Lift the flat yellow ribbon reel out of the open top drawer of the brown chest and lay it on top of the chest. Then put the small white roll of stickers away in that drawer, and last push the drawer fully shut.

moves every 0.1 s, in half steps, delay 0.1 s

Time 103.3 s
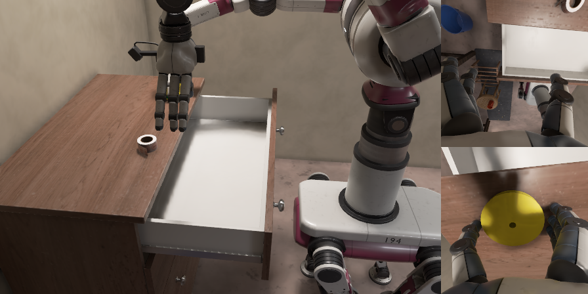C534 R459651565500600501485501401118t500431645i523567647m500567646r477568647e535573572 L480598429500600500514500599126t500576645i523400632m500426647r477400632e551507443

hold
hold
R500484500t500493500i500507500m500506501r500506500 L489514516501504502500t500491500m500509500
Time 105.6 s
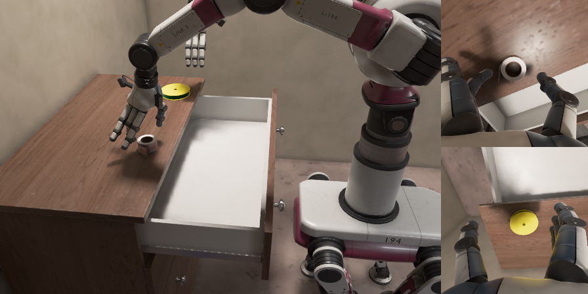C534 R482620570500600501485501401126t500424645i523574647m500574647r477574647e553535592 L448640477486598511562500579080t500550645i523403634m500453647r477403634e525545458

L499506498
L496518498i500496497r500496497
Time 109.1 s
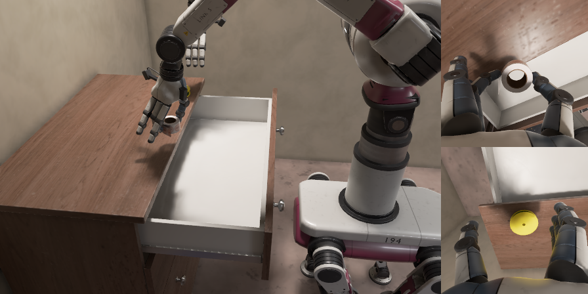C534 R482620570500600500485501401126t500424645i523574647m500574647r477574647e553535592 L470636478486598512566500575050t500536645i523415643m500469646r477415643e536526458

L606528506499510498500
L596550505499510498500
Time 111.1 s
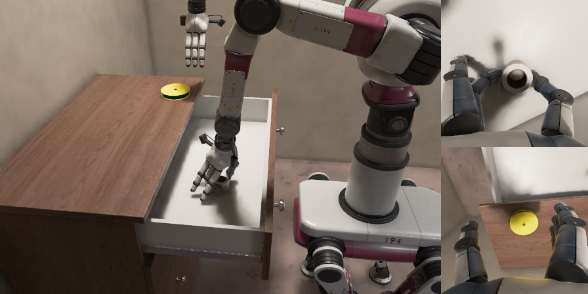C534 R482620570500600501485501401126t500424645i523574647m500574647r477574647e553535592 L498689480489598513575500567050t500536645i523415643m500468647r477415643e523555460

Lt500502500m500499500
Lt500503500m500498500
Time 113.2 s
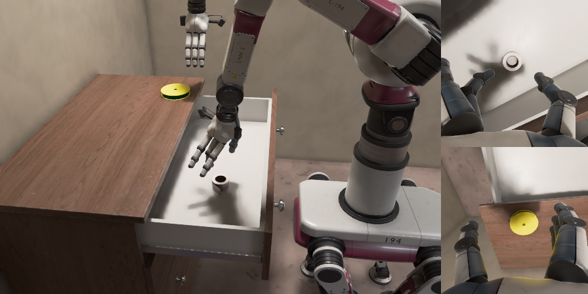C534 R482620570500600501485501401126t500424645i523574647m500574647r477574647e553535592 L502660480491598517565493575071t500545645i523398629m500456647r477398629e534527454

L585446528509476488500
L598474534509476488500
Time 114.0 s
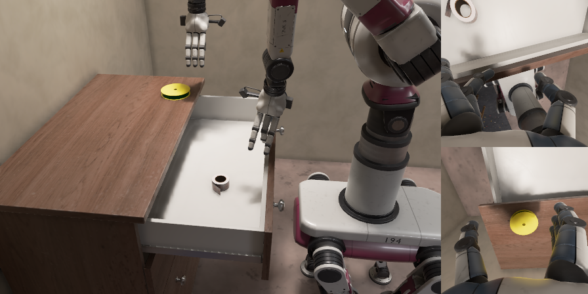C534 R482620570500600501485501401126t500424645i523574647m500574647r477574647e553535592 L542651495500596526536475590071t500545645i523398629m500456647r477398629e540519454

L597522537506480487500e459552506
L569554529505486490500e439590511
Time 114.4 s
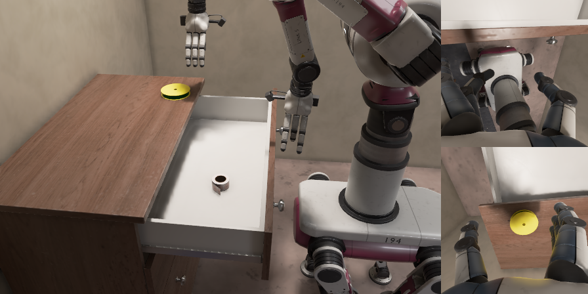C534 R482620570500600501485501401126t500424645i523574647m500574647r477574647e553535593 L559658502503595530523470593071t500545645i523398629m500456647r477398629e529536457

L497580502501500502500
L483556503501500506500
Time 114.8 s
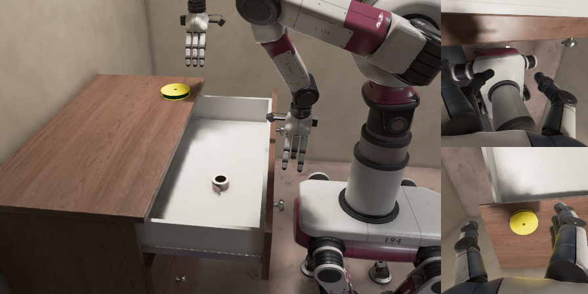C534 R482620570500600501485501401126t500424645i523574647m500574647r477574647e553535593 L557673503502595531522469593071t500545645i523398629m500456647r477398629e523551457

L449506508498498515500
L433498510498496520500
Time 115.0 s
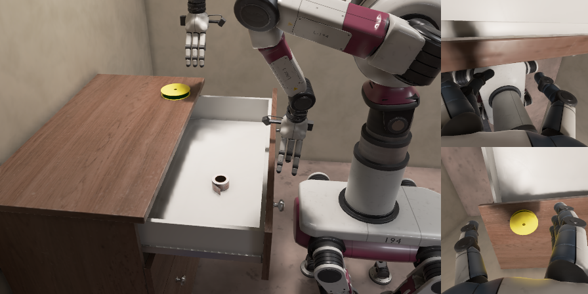C534 R482620570500600501485501401126t500424645i523574647m500574647r477574647e553535593 L552675503498595530523471593071t500545645i523398629m500456647r477398629e523551458

L408498514500498528500i500501501
L391498517498502532500
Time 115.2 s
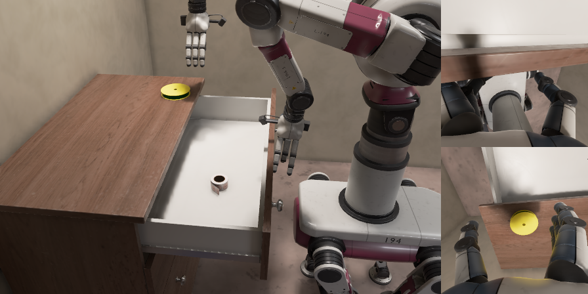C534 R482619570500600501485501401126t500424645i523574647m500574647r477574647e553535593 L547675504491595530520472594071t500545645i523400631m500456647r477398629e523551458

L392496519496504533500
L396494518495504534500
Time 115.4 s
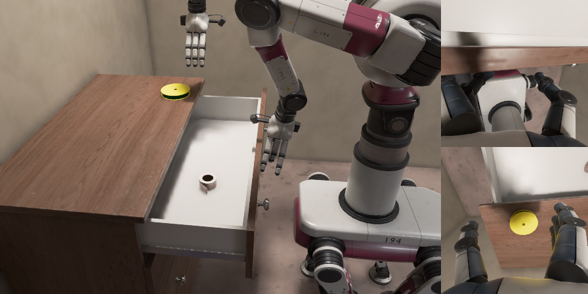C534 R482620570500600501485501401126t500424645i523574647m500574647r477574647e553535593 L536675505482594530521474594071t500545645i523401632m500456647r477398629e524550459

L397496515496504533500i500497498e513492529
L394496515496504533500
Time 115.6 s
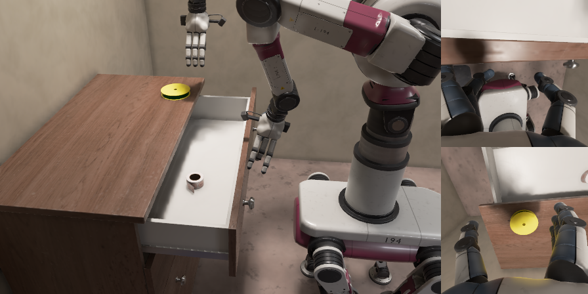C534 R482620570500600501485501401126t500424645i523574647m500574647r477574647e553535592 L527675507472592528522477595071t500545645i523401632m500456647r477398629e525550461

L394496515495504534500i500495496
L399498514494504532500
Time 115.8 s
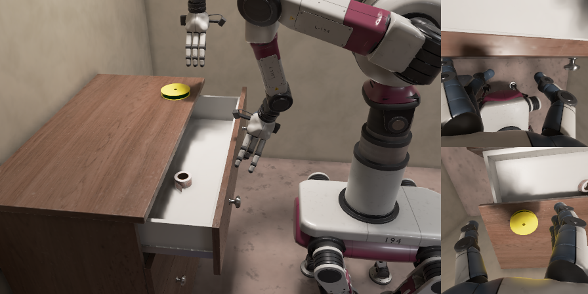C534 R482620570500600501485501401126t500424645i523574647m500574647r477574647e553535592 L517675508462588528523480595071t500545645i523399631m500456647r477398629e525551464

L401496513495504531500
L407494512497504525500
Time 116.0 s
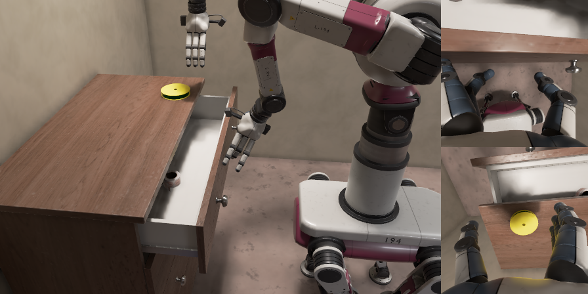C534 R482620570500600501485501401126t500424645i523574647m500574647r477574647e553535592 L508675509454585526523483596071t500545645i523398629m500456647r477398629e525553466

L416496511496506521500i500498498
L429496510497506514500i500498498
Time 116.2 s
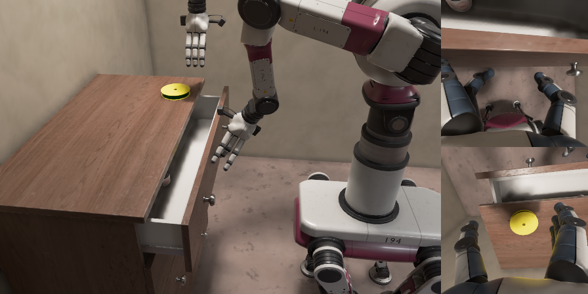C534 R482620570500600501485501401126t500424645i523574647m500574647r477574647e553535592 L499675510448581525523485596071t500545645i523397629m500456647r477398629e525555467

L437494508i500498498
L445494505
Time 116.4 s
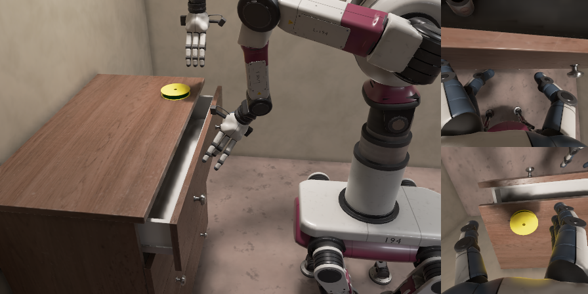C534 R482620570500600501485501401126t500424645i523574647m500574647r477574647e553535592 L493675511445580524523486596071t500545645i523396628m500456647r477398629e525555467

L451494504
L458494504
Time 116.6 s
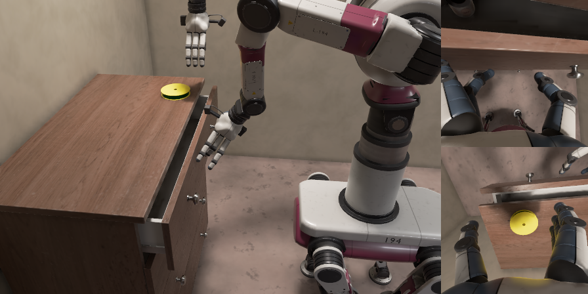C534 R482620570500600501485501401126t500424645i523574647m500574647r477574647e553535592 L489675512444580524522486596071t500545645i523396628m500456647r477398629e525556467

L464496503
L475496501
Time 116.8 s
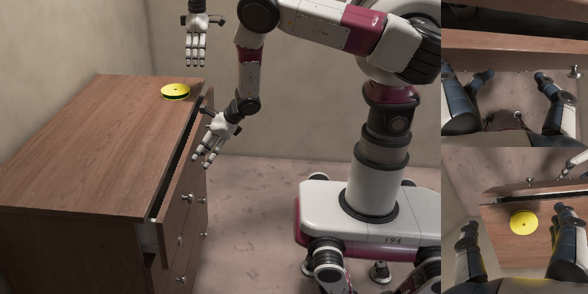C534 R482620570500600501485501401126t500424645i523574647m500574647r477574647e553535592 L486675512444580524522486596071t500545645i523396628m500456647r477398629e525556467

hold
L488496500
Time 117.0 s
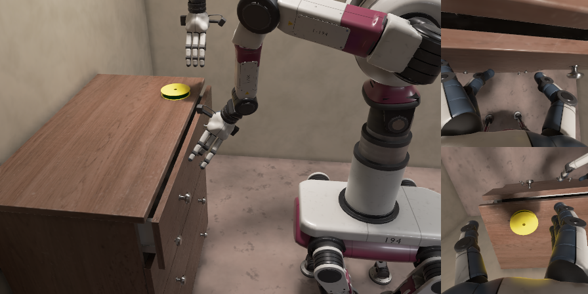C534 R482620570500600501485501401126t500424645i523574647m500574647r477574647e553535592 L485675513444579524523486596071t500545645i523396628m500456647r477398629e525556467

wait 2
L486496499i500500499
L482496501i500500499
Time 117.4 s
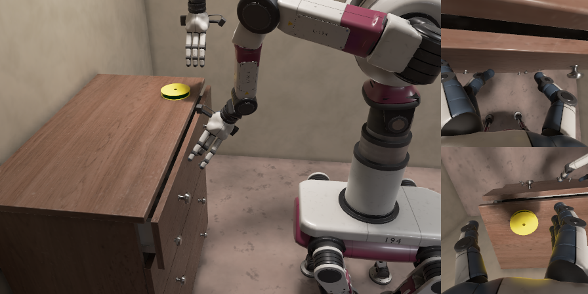C534 R482620570500600501485501401126t500424645i523574647m500574647r477574647e553535592 L485675513444579524523486596071t500545645i523395627m500456647r477398629e525556467

L478496502i500500499
L478496502i500501500
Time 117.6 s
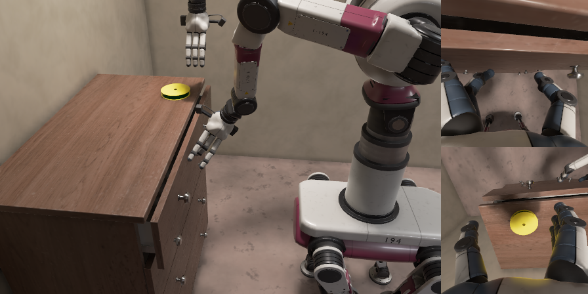C534 R482620570500600501485501401126t500424645i523574647m500574647r477574647e553535592 L484675513444579524522487597071t500545645i523396628m500456647r477398629e525556467

L476496503i500502500
L476496503i500502500
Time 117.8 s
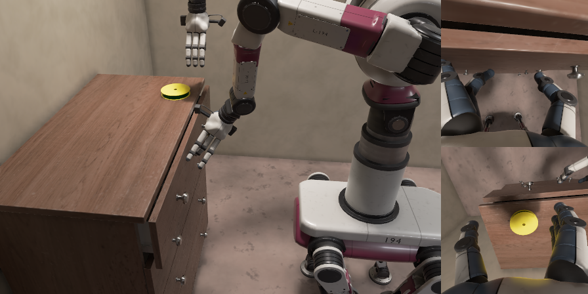C534 R482620570500600501485501401126t500424645i523574647m500574647r477574647e553535592 L483675513444579524522487597071t500545645i523397628m500456647r477398629e525556468

L476496503i500502500
L477496505i500502500e501496502
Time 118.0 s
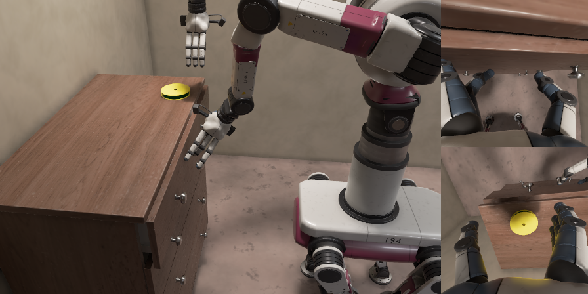C534 R482620570500600501485501401126t500424645i523574647m500574647r477574647e553535592 L481675513444579524522487597071t500545645i523397629m500456647r477398629e525557468

L477498505i500502500e500498500
L477498505i500502500e499500498
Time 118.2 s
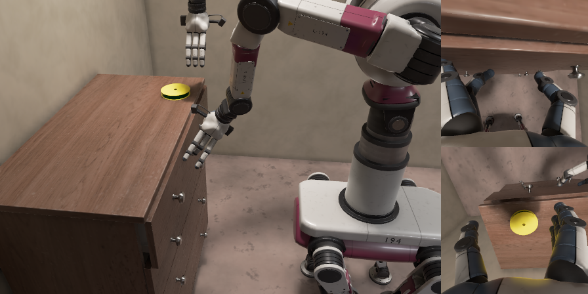C534 R482620570500600501485501401126t500424645i523574647m500574647r477574647e553535592 L480675513444579524522487597071t500545645i523397629m500456647r477398629e525557469

L476498503i500501499e498502497
L477498505i500501498
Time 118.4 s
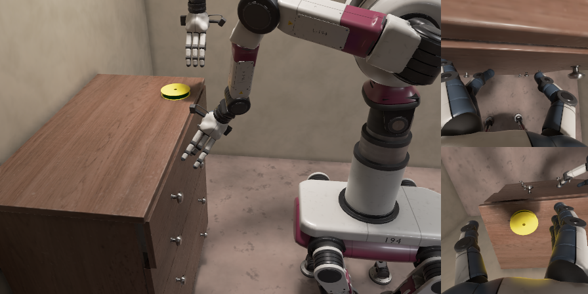C534 R482620570500600501485501401126t500424645i523574647m500574647r477574647e553535592 L479675513444579523522487597071t500545645i523397629m500456647r477398629e525557469

L479498504i500500497
L479498504i500499497
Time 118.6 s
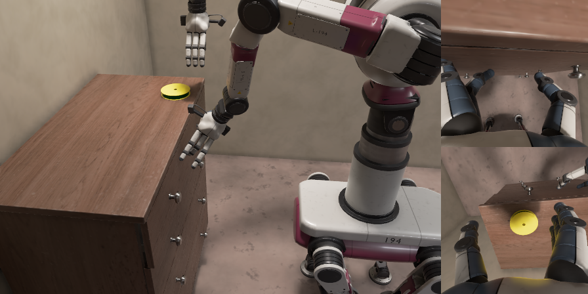C534 R482620570500600501485501401126t500424645i523574647m500574647r477574647e553535592 L478675513444579523522487597071t500545645i523397629m500456647r477398629e525557469

L479498504i500498496
L479496504i500497495
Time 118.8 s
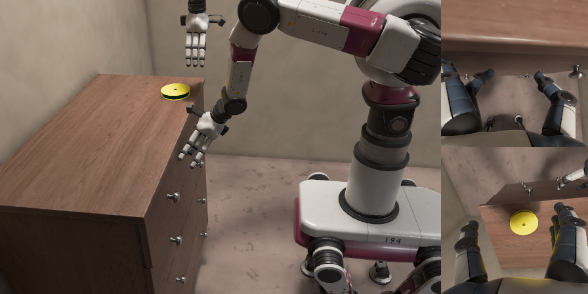C534 R482620570500600501485501401126t500424645i523574647m500574647r477574647e553535593 L476675514444579524523487597071t500545645i523397628m500456647r477398629e525558470

Li500497494
Li500496493
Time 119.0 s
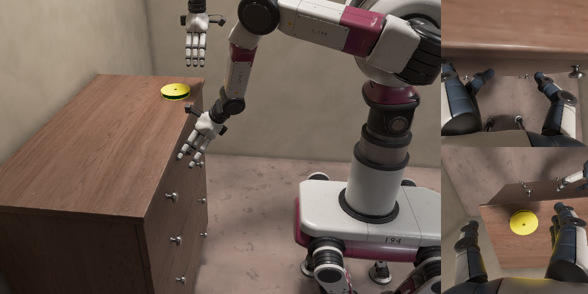C534 R482620570500600501485501401126t500424645i523574647m500574647r477574647e553535593 L476675514444579524523487597071t500545645i523396628m500456647r477398629e525558470

Li500495493
Li500495492
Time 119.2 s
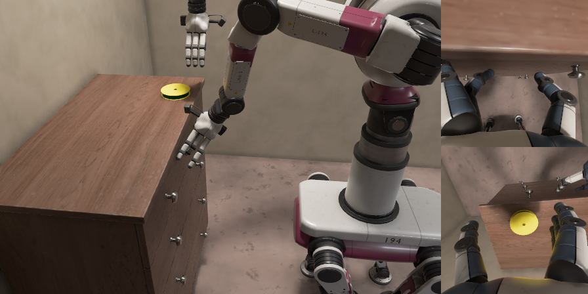C534 R482620570500600501485501401126t500424645i523574647m500574647r477574647e553535593 L475675514444579524523487596071t500545645i523395627m500456647r477398629e525558469

L492496498t500504500i500494491m500497500
L511496495t500512500i500494491m500488500
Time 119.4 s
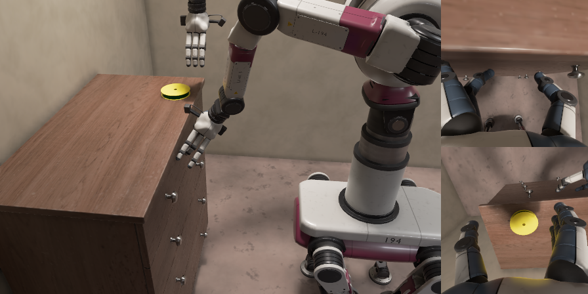C534 R482620570500600501485501401126t500424645i523574647m500574647r477574647e553535593 L475675514444579524523487596072t500546645i523394626m500456647r477398629e525558469

L536492490t500517500i500494491m500480500
L567480487t500526500i500497495m500475500
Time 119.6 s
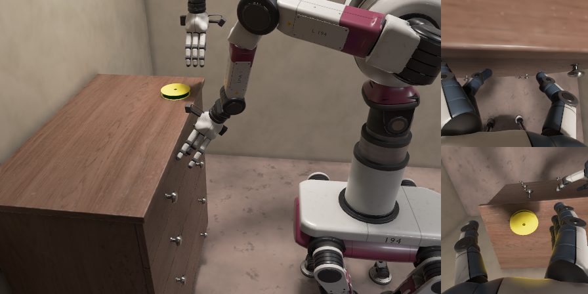C534 R482620570500600501485501401126t500424645i523574647m500574647r477574647e553535592 L478675513444579525525488596091t500554645i523392624m500445647r477398629e525556468

L583464487t500521500i500503503m500481499
L575454489i500505505
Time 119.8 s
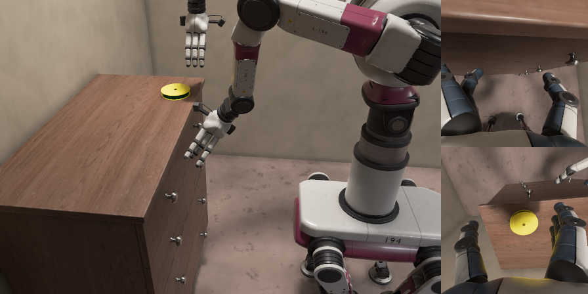C534 R482620570500600501485501401126t500424645i523574647m500574647r477574647e553535592 L487671512444579525526488596123t500570646i523393625m500429647r477398629e526552467

L557454489t500506499i500504504
L535462493
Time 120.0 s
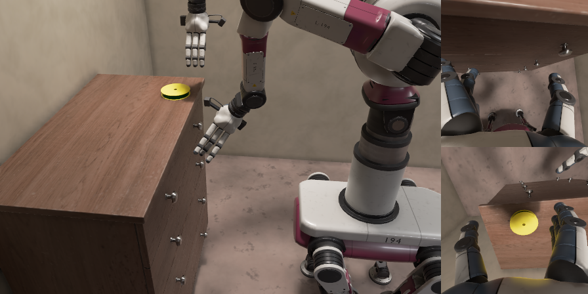C534 R482620570500600500485501401126t500424645i523574647m500574647r477574647e553535592 L493666511444579525526488596126t500574645i523399630m500427646r477398629e527547466

L523474495i500498498
L513486499
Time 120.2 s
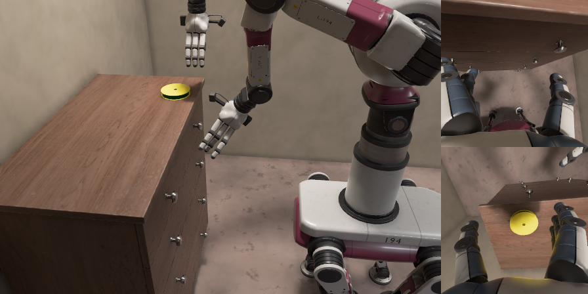C534 R482620570500600501485501401126t500424645i523574647m500574647r477574647e553535592 L496663510444579525526488596126t500575645i523399631m500427646r477398629e528544465

hold
hold
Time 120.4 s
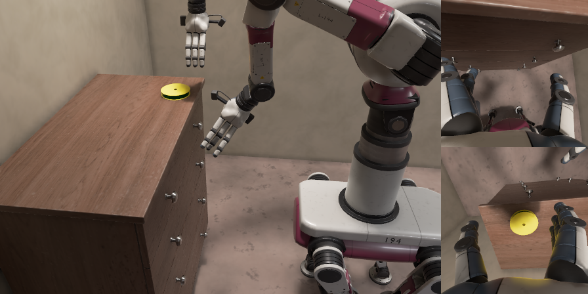C534 R482620570500600501485501401126t500424645i523574647m500574647r477574647e553535592 L496663510444579525526488596126t500576645i523399631m500427646r477398629e529543465

hold
hold
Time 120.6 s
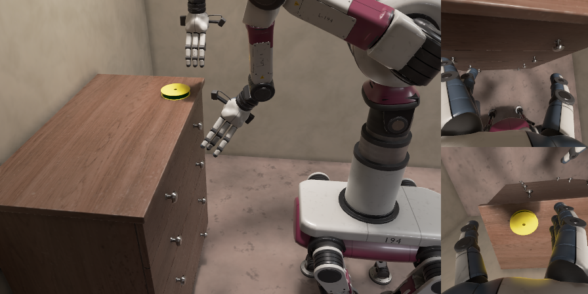C534 R482620570500600501485501401126t500424645i523574647m500574647r477574647e553535592 L496663510444579525526488596126t500576645i523399631m500427646r477398629e529543465

hold
hold
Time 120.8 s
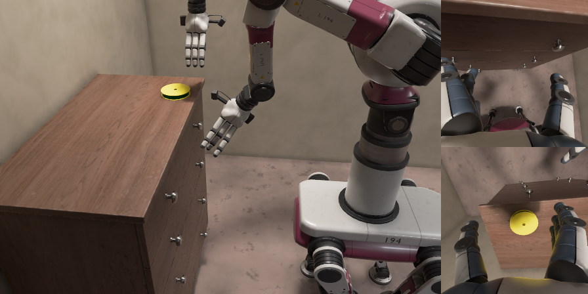C534 R482620570500600501485501401126t500424645i523574647m500574647r477574647e553535592 L496663510444579525526488596126t500576645i523399631m500427646r477398629e529543465

hold
hold
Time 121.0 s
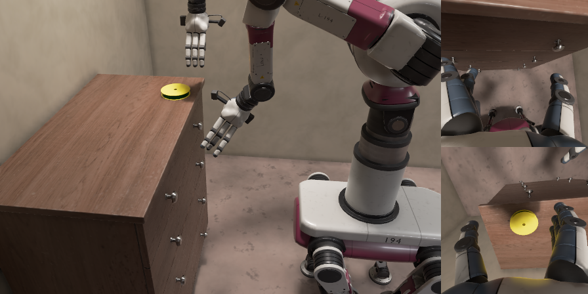C534 R482620570500600501485501401126t500424645i523574647m500574647r477574647e553535592 L496663510444579525526488596126t500576645i523399631m500427646r477398629e529543465

hold
hold
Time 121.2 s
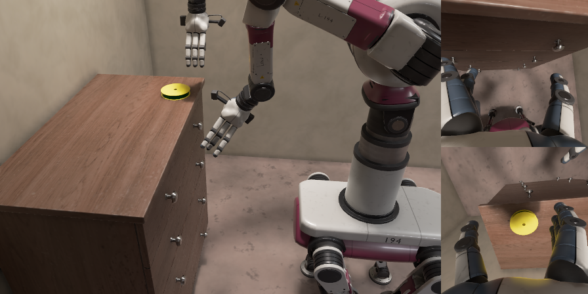C534 R482620570500600501485501401126t500424645i523574647m500574647r477574647e553535592 L496663510444579525526488596126t500576645i523399631m500427646r477398629e529543465

done
